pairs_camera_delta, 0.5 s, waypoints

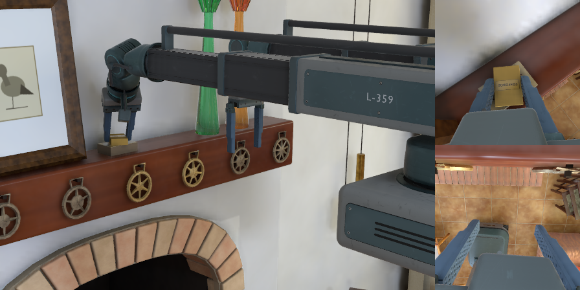R 66 0 1782, -1 97 22, 73 -14 66, 80. L -227 -22 1651, -17 65 74, 96 -5 27, 38. Camera 1601, 1 -97 -22

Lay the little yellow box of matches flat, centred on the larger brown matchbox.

R: position x=+1 y=+0 z=+0 | L: position x=+1 y=-2 z=-3 rotation rx=+0.9 ry=-0.1 rz=+0.4 grip=+15
